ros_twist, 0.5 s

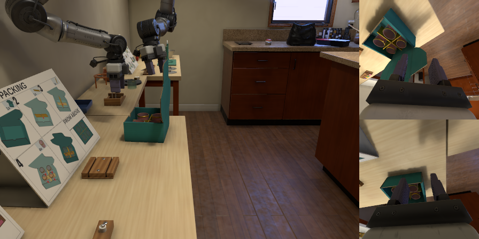R -38 -96 961, 0 0 -100, -42 91 0, 50. L 77 25 1020, 28 -6 -96, 36 93 5, 49. Base. Camera 753 -1000 1256, -45 82 -35, 87 49 1

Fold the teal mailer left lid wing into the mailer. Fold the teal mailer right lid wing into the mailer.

right_twist: {linear: {x: 0.000, y: 0.000, z: 0.000}, angular: {x: 0.00, y: 0.00, z: 0.00}}
right_gripper: {position: 0.050}
left_twist: {linear: {x: 0.000, y: 0.000, z: 0.000}, angular: {x: 0.00, y: 0.00, z: 0.00}}
left_gripper: {position: 0.049}
cmd_vel: {linear: {x: 0.000, y: 0.000}, angular: {z: 0.113}}
